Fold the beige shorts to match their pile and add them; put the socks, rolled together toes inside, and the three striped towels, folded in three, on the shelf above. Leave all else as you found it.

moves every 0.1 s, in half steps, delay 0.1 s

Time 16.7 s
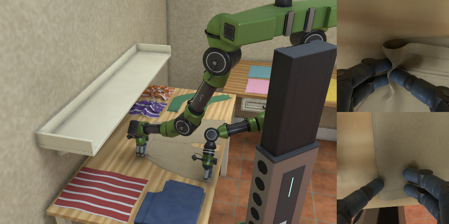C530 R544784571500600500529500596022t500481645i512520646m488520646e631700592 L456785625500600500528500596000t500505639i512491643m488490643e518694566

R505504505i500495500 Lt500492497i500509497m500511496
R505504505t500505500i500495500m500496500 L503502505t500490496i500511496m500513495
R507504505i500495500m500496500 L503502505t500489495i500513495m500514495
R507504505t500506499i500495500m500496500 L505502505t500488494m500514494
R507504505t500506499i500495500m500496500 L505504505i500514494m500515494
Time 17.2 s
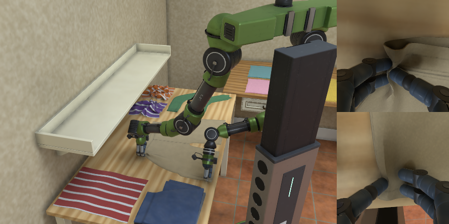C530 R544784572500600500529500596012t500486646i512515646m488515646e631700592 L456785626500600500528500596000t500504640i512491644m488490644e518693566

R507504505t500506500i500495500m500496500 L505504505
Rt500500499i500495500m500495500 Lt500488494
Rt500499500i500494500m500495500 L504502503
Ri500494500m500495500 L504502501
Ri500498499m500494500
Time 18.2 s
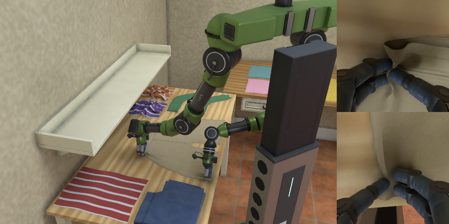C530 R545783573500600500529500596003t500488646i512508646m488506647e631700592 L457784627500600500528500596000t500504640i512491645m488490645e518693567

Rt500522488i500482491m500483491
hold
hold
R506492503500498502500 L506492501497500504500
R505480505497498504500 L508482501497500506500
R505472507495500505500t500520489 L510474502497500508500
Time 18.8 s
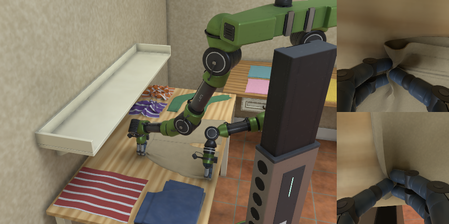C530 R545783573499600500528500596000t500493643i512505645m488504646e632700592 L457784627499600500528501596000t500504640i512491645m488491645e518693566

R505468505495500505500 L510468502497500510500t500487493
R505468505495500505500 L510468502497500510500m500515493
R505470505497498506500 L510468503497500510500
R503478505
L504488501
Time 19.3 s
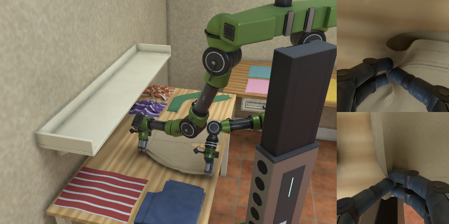C530 R545776574495600496527505596000t500493643i512505645m488504646e637701593 L458777628492600497528505596000t500504640i512491645m488491645e525696564

hold
hold
hold
L502498498
hold
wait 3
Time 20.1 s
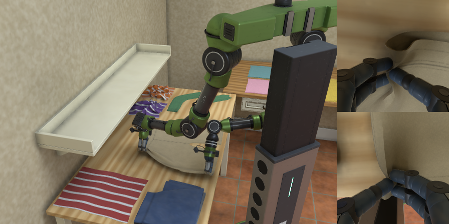C530 R545775574495600496527505596000t500493643i512505645m488504646e637701593 L458777628492600497528505596000t500504640i512491645m488491645e525696563

R502484510497502504500 L504490503497500504500
R505470521495502505500 L505482507497500508500
R508460529495500507500 L507476509497500510500
R509456532495500507500 L509476509497500510500
R509456534495500507500 L509476509497500510500
R507456533495502507500 L507476509497500510500
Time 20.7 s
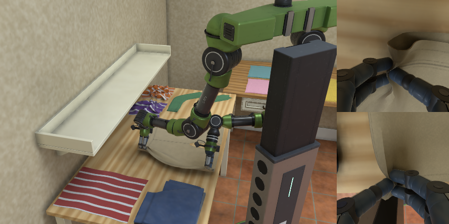C530 R546768580491599493527509596000t500493643i512505645m488504646e642701594 L459773629486599494527509596000t500504640i512491645m488491645e528697563

R505456533495500507500 L507476509494500511500
R507458531495500505500 L507476509495500509500
R509462534495500505500 L507480509497500510500
R511466536497500506500 L506484511497500508500
R510468538497500506500 L506486511497500506500
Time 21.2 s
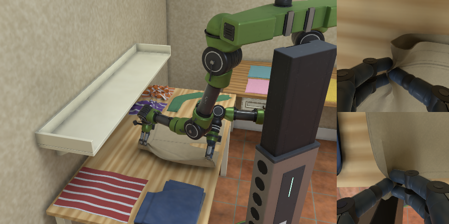C530 R547760586486598489527515595000t500493643i512505645m488504646e645701594 L460769631480598491527514595000t500504640i512491645m488491645e530698563

R511468536497500506500 L504486511497500504500
R511470536497500506500 L504486511497500504500
R513470536499500506500 L504486511497500506500
R512470538497500506500 L505486509497500506500
R510468538497500506500 L507488509497500506500
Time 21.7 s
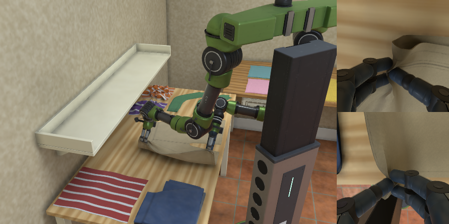C530 R549753595482597487527518595000t500493643i512505645m488504646e647701594 L460766634476596489526517595000t500504640i512491645m488491645e531698564

R510468538497500506500 L507488509495500503500
R511470534 L506488511495500503500
R509480524499500504500
R504490511500500502500 L504494503500500502500
hold
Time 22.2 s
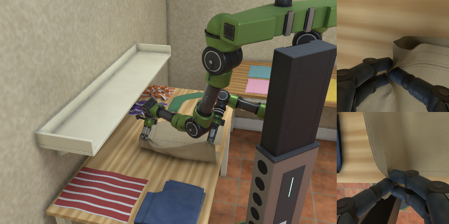C530 R551747603478596485526521594000t500493643i512505645m488504646e647701594 L461764636473595486525521594000t500504640i512491645m488491645e531697565

L502498498
hold
hold
hold
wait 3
B503497500
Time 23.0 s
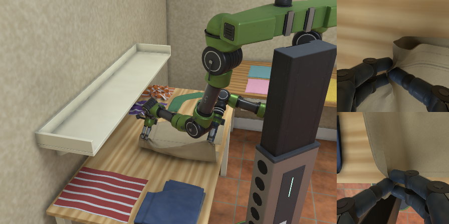C530 R551746603478596485526521594000t500493643i512505645m488504646e647701594 L461764636473595486525521595000t500504640i512491645m488491645e531698565

B511491500
B520482500
B529474500
B537468501
B543463501
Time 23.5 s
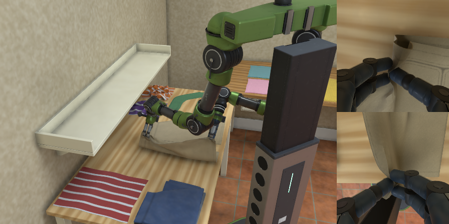C530 R553746612478596485526521594000t500493643i512505645m488504646e650701604 L464764645473595487525520595000t500504640i512491645m488491645e534698575

B546459500
B547458500
B546460501
B543462501
B539465500
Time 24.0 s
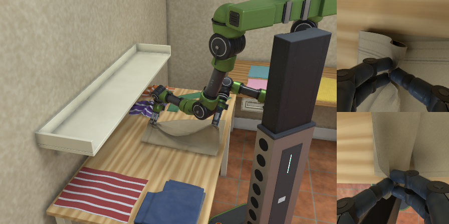C530 R562746645478596484526521594000t500493643i512505645m488504646e659701636 L473764678473595486525521595000t500504640i512491645m488491645e543698607

B533471500
B525478500
B515486500
B506495500
hold
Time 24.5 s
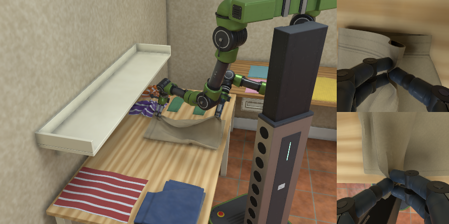C530 R569747667477596484525522594000t500493643i512505645m488504646e665701657 L479764699473595486525521594000t500504640i512491645m488491645e549698627

hold
hold
hold
hold
hold
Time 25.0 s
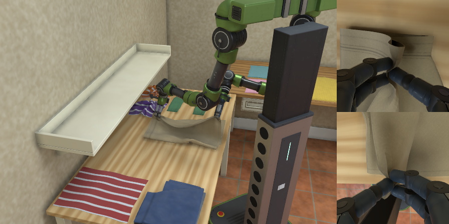C530 R568746665478596485525521594000t500493643i512505645m488504646e664701657 L478764698473595487525520595000t500504640i512491645m488491645e549698627

hold
hold
hold
hold
hold
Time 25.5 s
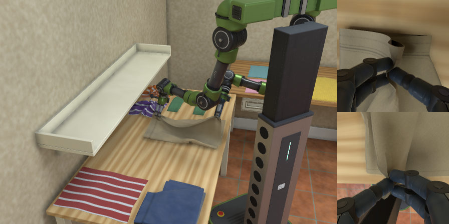C530 R568746665478596485525521594000t500493643i512505645m488504646e665701657 L479764698473595486525521595000t500504640i512491645m488491645e549698627

L502498502
hold
hold
hold
R506508515498500500500 L502502500498500500500
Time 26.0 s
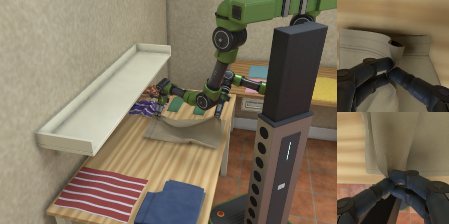C530 R568746666478596484525521594000t500493643i512505645m488504646e665701657 L478764699473595486525521595000t500504640i512491645m488491645e549697627

R511518532494500501500 L501506504496500499500
R515526547492500501500 L501508506494500499500
R517526549492498501500 L501508508492498499500
R517526547494498499500 L501508508
R515526547494498499500 L501510506494498499500
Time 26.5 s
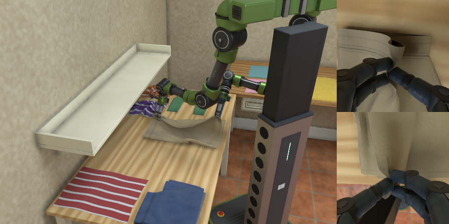C530 R570750673478595480525525593000t500493643i512505645m488504646e663701658 L478766699474595483525524594000t500504640i512491645m488491645e547697630

R515526545492500501500 L501510504494500499500
R515526545492500501500 L501508506492500499500
R515526547492500501500 L501510506492500499500
R515526547494500499500 L501510508494498499500
R517526547494498499500 L501510508494498499500
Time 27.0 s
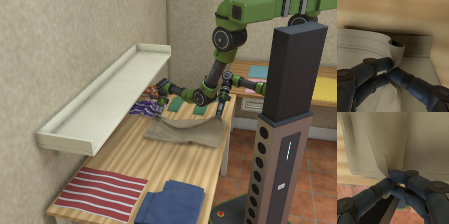C530 R573756683477594474524531592000t500493643i512505645m488504646e659701662 L478768701475594478524529593000t500504640i512491645m488491645e545695634

R515526547494498499500 L501508506494498499500
R515526547492498499500 L501508506494500499500
R515526547492500499500 L501508506494500499500
R516530543494500499500 L503512505492500499500
R515532537494500499500 L501514504492498499500
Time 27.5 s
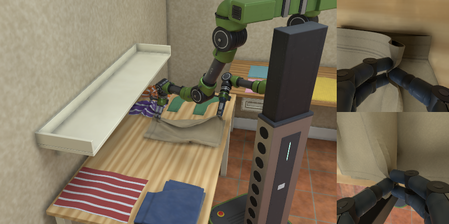C530 R576763695478592467524537590000t500493643i512505645m488504646e653699670 L478771703476593472524533591000t500504640i512491645m488491645e542692639

R511534532494498497500 L501516504492498497500
R511534532494498497500 L499516504492498497500
R511534532494498497500 L499516504492498497500
R511534532494500497500 L500516502492498497500
R511534532494500497500 L500516502492500497500
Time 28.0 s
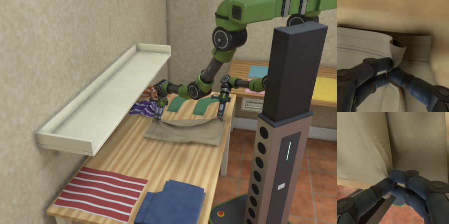C530 R579771702480591462523542588000t500493643i512505645m488504646e647696679 L478775704479592466523539589000t500504640i512491645m488491645e537689644

R511534532494500497500 L501516504492500497500
R513534532494498497500 L501516504492498497500
R512532530 L501514504494498497500
R509522522
R505510509500500500500 L502502498498500500500
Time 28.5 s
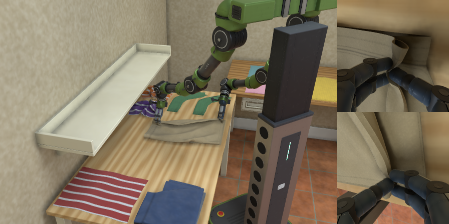C530 R581779710482589458524545586000t500493643i512504645m488504646e640690691 L477779705481590461523543587000t500504640i512491645m488491645e533684651

R504500501 Lm500515493
hold
hold
hold
hold
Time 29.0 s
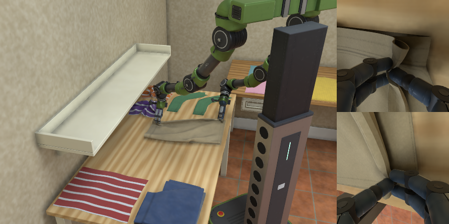C530 R581780710482589458524545586000t500493643i512504645m488504646e639690692 L477779705481590460523544587000t500504640i512491645m488491645e533684651

hold
hold
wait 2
R506500503498500500500 L506498503500500502500
R507500509 L507500507497502506500
R508500513498500500500 L508502511497502508500
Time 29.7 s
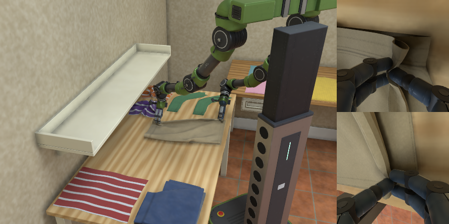C530 R581780710482589458524545586000t500493643i512504645m488504646e639690692 L478780705481590460523544587000t500504640i512491645m488491645e533683651

R508500515498500500500 L508502511497502510500
R508500515 L508502511497502510500
R508500513498498500500 L508500511497502508500
L507498507497502506500
hold
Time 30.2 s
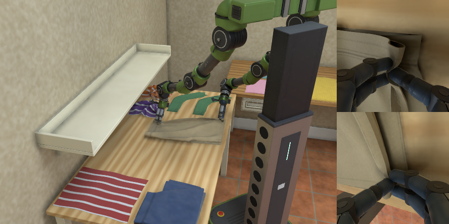C530 R582781714482588456524547585000t500493643i512504645m488504646e636685698 L479781708475587458522548585000t500504640i512491645m488491645e534682654

R504496499
hold
hold
hold
R502498498t500518489i500485492m500484491 Lt500488494i500514494m500514494
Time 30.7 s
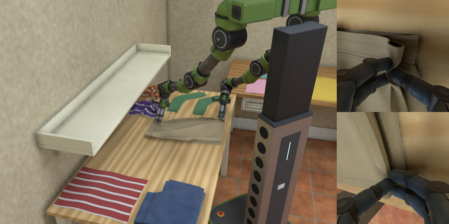C530 R583781714483588456523547585000t500493643i512504645m488504646e635684700 L479780708474586457522548585000t500504640i512491645m488491645e534682655

Rt500508495i500495496m500494496 Lt500498498i500505497m500505497
Rt500493500i500510500m500510500 Lt500513504i500492501m500492501
Rt500484502i500518501m500518501 Lt500521505i500484502m500484502
Rt500482503i500519502m500519501 Lt500522505i500483502m500483502
Rt500488502i500512501m500513501 Lt500513502i500489501m500489501
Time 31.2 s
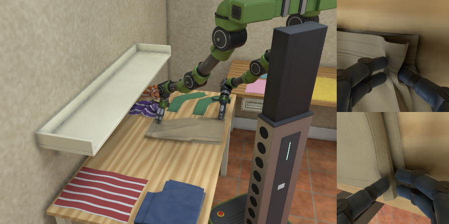C530 R583781715483588456523547585015t500483644i512516645m488515646e635684700 L479780708474586457522548585020t500518644i512482646m488482646e534681655

Rt500496501i500504501m500505501 Lt500505500m500496500
Li500499500
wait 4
Lt500500501
hold
R503496496
hold
R503496496
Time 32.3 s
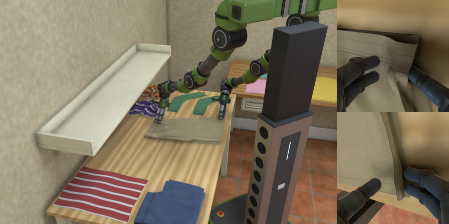C530 R583781714483588456523547585030t500476646i512523647m488523647e635684700 L479780708474586457522548585034t500526646i512475647m488475647e534681655

hold
Lt500500499
hold
Rt500499500i500501500m500501500 Lt500502500i500499500m500499500
R504492501502502500500t500495500i500505500m500505500 L506494503504500501500t500503500i500497500m500497500
R507484505506502499500 L509486507506500501500
R509480507510502498500 L513482510508500503500t500502500
R511478510512500498500t500499500i500501500m500501500 L514478512510502503500t500502500i500498500m500498500
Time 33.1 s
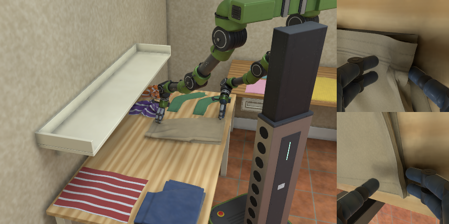C530 R583779715483589458524545586038t500472646i512527647m488527647e639688695 L480779709473587459521547586039t500528645i512472647m488472647e536684653

R513476508516498500500t500492500i500509500m500508500 L525476508512508502500t500510500i500490500m500490500
R516472504524496502500t500485500i500515500m500515500 L538472500514518500500t500515500i500485500m500485500
R518470503530496503500t500486500i500514500 L548468491514526498500
R518470501532494503500 L553466486515530496500
R520470501532494503500 L555466486515530496500
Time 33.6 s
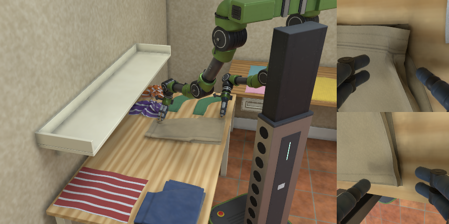C530 R586775717483594471523532592063t500459646i512539647m488539647e646695685 L485775711470590469529539587065t500541645i512460647m488460647e544691643

R518472501532494503500 L554468488515530496500
R516478500526492502500 L550478490510532498500
R514488500518490499500 L546488491504536499500
R514494500512490498500 L542496490498538500500
R512498500510490498500 L540498490496538501500
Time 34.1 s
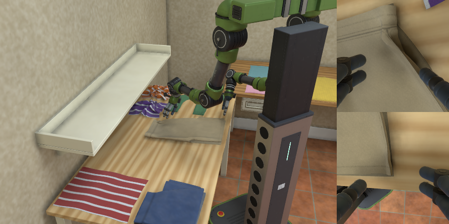C530 R589769718483598491517512598069t500456646i512542647m488542647e654699673 L497769709466593486551531580070t500544645i512457647m488457647e553698630

R512498500510488500500 L540498488496538501500
R512498498510488500500 L540500488496538501500
R512498498510488500500 L540498488495540503500
R512498498510488498500 L540500488493540503500
R512498500510488498500 L540498488494540501500
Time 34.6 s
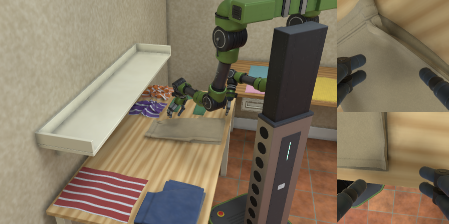C530 R592769719484599498508504600069t500456646i512542647m488542647e655700671 L505769707462592494572534560070t500544645i512457647m488457647e557699625

R512498500510488498500 L540500488496538501500
R512500500510490498500 L540500488496538501500
R512500498510490500500 L540500488496538501500
R512498500510490500500 L540498488496540501500
R512498498510488500500 L540498488496540501500
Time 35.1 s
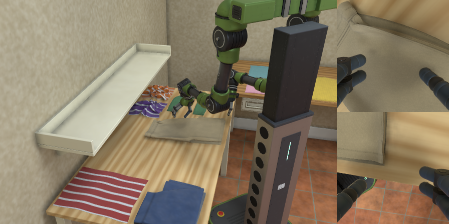C530 R595769719486599505499495600069t500456646i512542647m488542647e657700667 L515769704460591504587537532070t500544645i512457647m488457647e562701620

R512498498510488498500 L540498488496540501500
R512498498510488498500 L540500488494538501500
R512498500510488498500 L538498488496538501500
R512498500510488498500 L538498488496538501500
R512498500510490498500 L540500488496540501500
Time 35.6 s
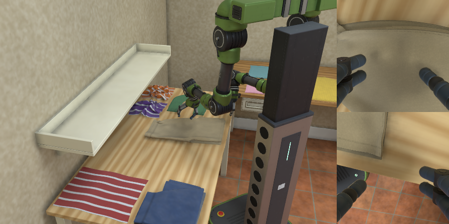C530 R597769719486598511490488599069t500456646i512543647m488542647e659701665 L523769702461591512592539506070t500544645i512457647m488457647e564701616

R512500498510490500500 L538498490496540501500
R512498500510488500500 L540500488495538503500
R512498498510488500500 L538500488495538503500
R512498498510488498500 L540498488494538501500
R512500498510490498500 L538498490494540501500
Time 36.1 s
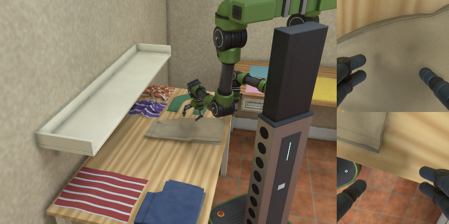C530 R600769719486597518481480596069t500456646i512543647m488542647e662701662 L533769700464591521587540473070t500544645i512457647m488457647e566701612

R512500500510488498500 L538500488494540501500
R512498500510488498500 L538500488496540501500
R512498498510488498500 L538498490496538501500
R512498498510490500500 L538498490496538501500
R512498498510490500500 L540498490496538501500
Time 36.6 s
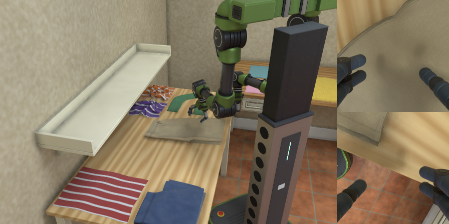C530 R602769719486596524472472592069t500456646i512543647m488542647e664701659 L541769698471592528575540447070t500544645i512457647m488457647e567701609

R512498500510488500500 L540500488496540501500
R512500500510488498500 L538500488496540501500
R512500500510488498500 L538500488496540501500
R512498498510490498500 L538498490495538503500
R512498498510490498500 L538498490496538501500
